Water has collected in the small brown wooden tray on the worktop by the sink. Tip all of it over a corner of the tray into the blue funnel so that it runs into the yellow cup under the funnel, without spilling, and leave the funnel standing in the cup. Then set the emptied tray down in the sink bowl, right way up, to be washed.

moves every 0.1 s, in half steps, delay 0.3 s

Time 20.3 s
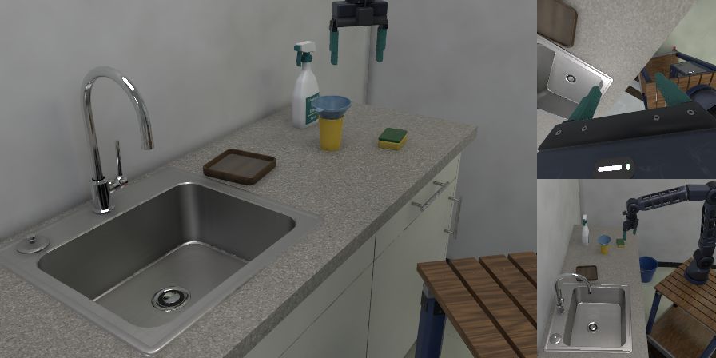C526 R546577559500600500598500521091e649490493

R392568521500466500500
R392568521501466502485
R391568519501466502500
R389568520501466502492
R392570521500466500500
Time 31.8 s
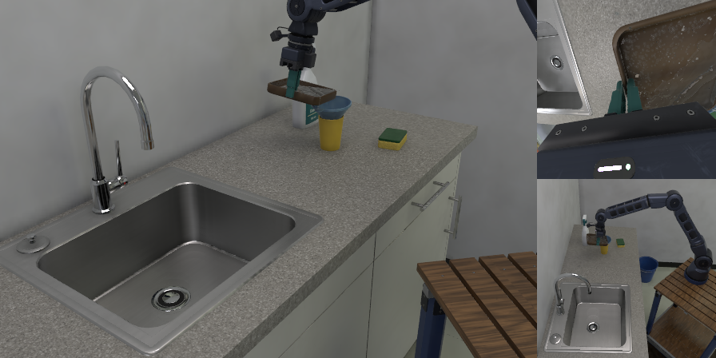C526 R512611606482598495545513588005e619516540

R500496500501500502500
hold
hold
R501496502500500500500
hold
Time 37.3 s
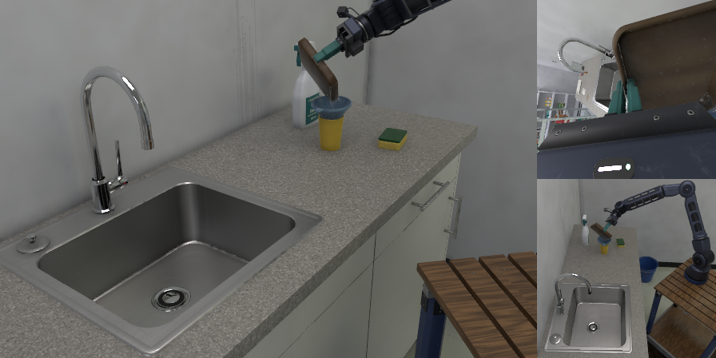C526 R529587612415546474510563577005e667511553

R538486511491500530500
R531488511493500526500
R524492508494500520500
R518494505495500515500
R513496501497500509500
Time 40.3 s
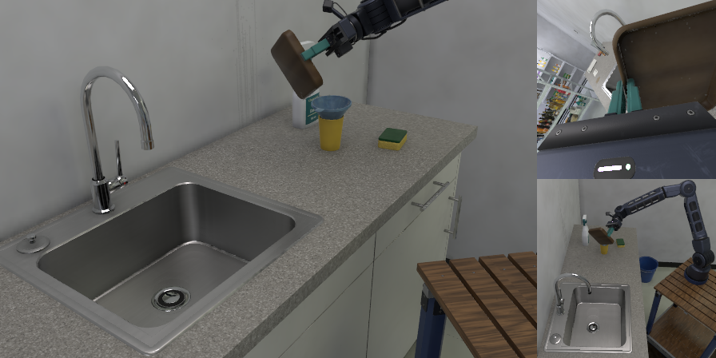C526 R516580581420538454475549583005e665510552

R449558416533476481500
R453562421533476481500
R456562422531474482500
R461564425531474482500
R462564427531474482500
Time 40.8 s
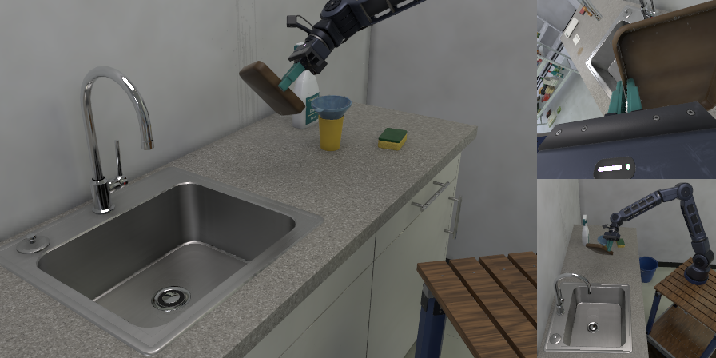C526 R503593560438562451464532587005e647509546

R461564430533474481500
R460564433533474481500
R463564433533476481500
R464564438531476482500
R462564439531476482500
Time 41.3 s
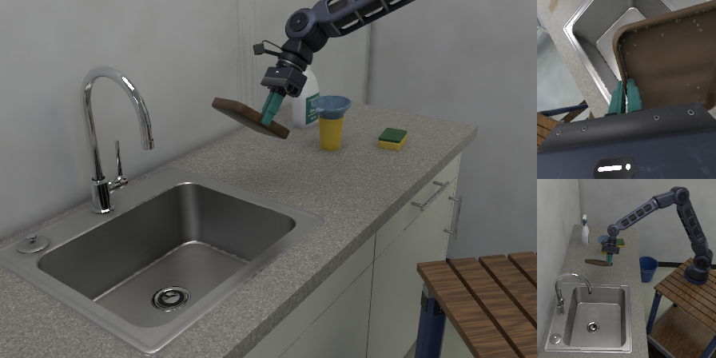C526 R494608543458581458449517585005e629511539

R460566440533474481500
R460566440533474481500
R459570441533474481500
R457578442531476482500
R455590443530476483500
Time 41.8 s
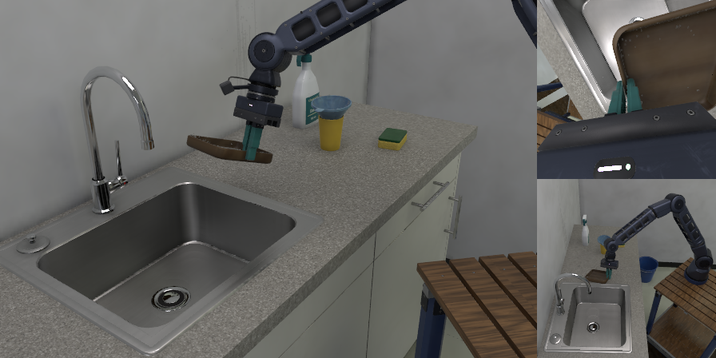C526 R485624528479594474435506576005e610515529

R457600449526480485500
R459606455521484488500
R462614460513490494500
R466618467e429566480
R477624479e438566490
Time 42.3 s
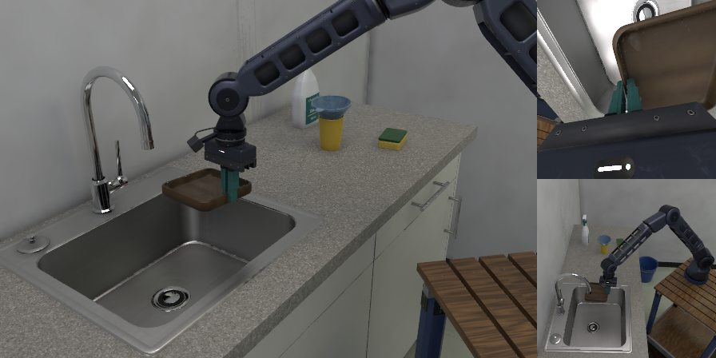C526 R475643516497600495422501563005e588526518

R486624485e446564497
R495624496e452564503
R499618498e457562504
R500602500e463556503
R500584500e471546503
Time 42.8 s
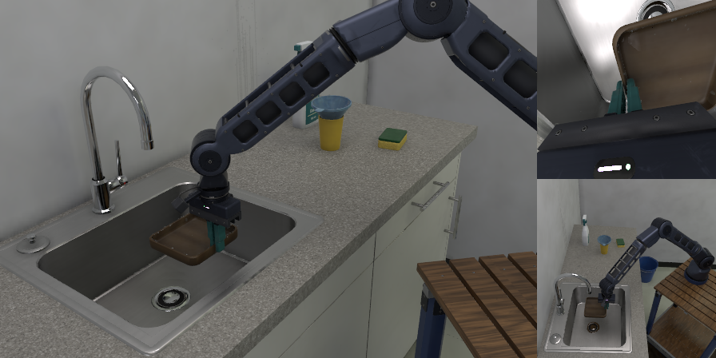C526 R468671509500600500419500559005e572542514

R500558500e478534500
R500538500e486522500
Re493510500
hold
R500498500
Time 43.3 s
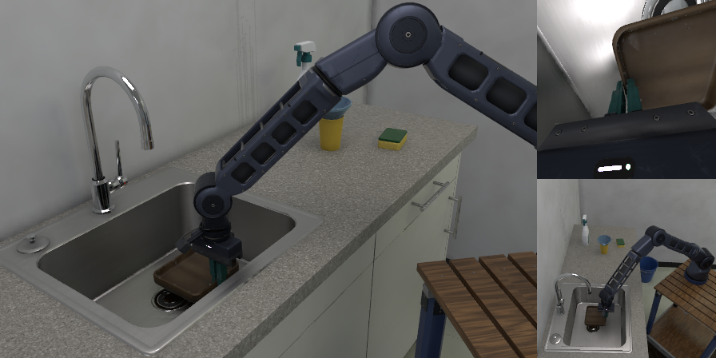C526 R468693509500600500419500559005e564554514

hold
hold
R500500500
R500506500
R500510500
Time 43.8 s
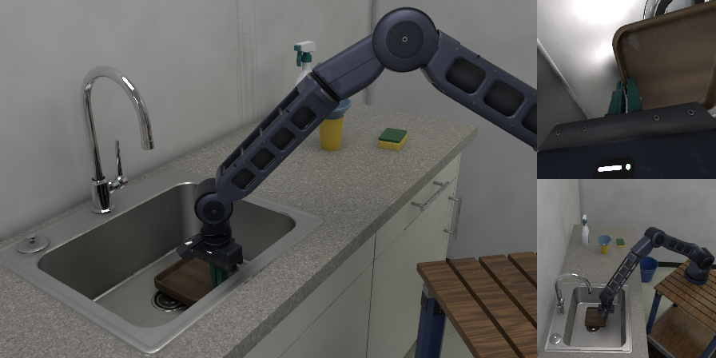C526 R468696509500600500419500559005e563555515

R500512500
R500512500
R500512500
R500498500
hold
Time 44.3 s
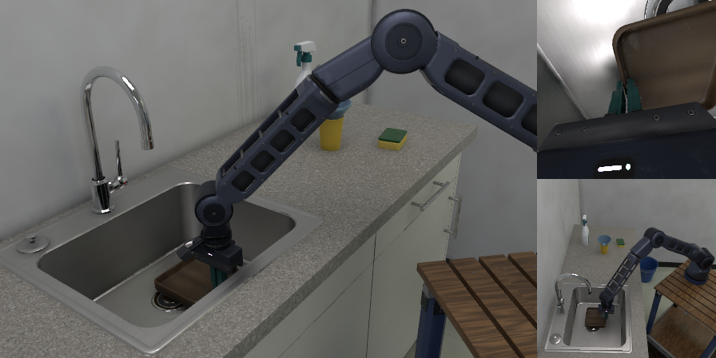C526 R468697509500600500419500559005e562556515

hold
hold
hold
hold
R500498500500500500525
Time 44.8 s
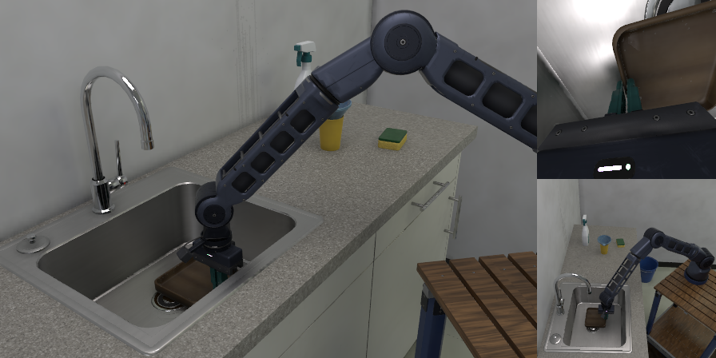C526 R468698509500600500419500559005e562556515

R500500500
hold
hold
hold
R500494500
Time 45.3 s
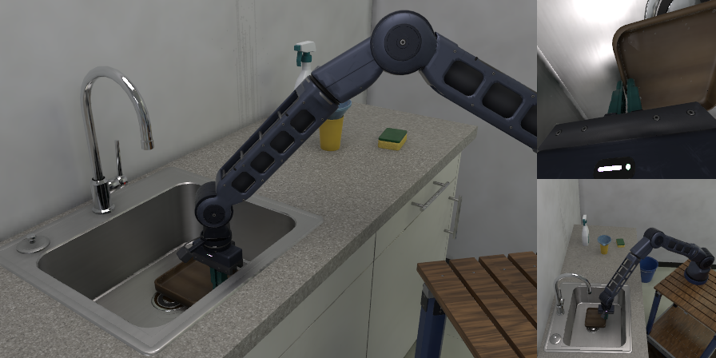C526 R468698509500600500419500559011e562556515

R500486500
R500468500
R500450500500500500512
R500426500
R502408499500500500540
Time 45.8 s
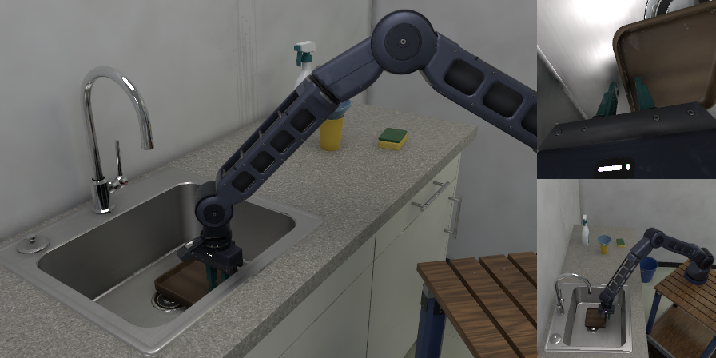C526 R468697509500600500419500559030e563556515

R503392498500500500540
R507382496499500498540
R507378493499500498529
R511378491500500500511
R515382490
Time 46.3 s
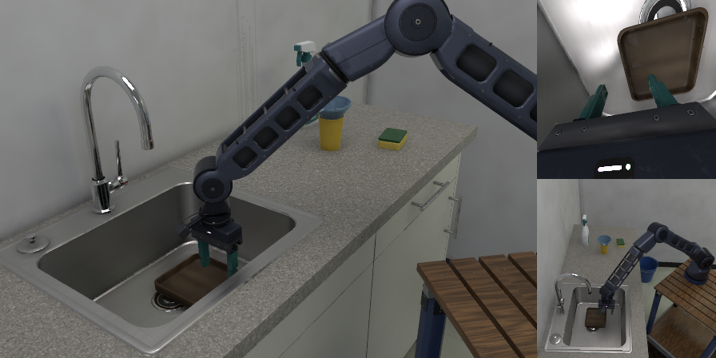C526 R468680508499600500419499559079e569546514

R520386487
R519400485
R516414487
R513438491
R508458495
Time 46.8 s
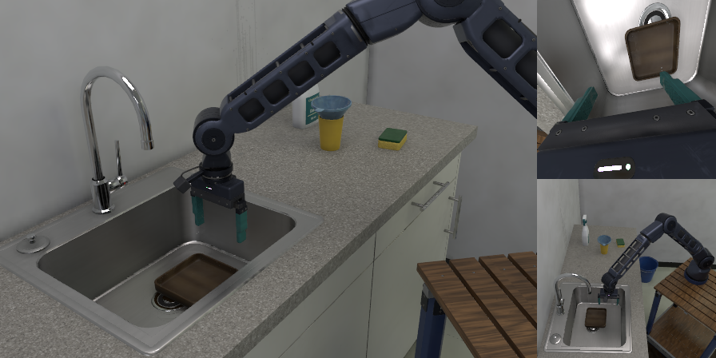C526 R471653506499600500419500559110e580531512

R504478495
R501490497
hold
hold
hold
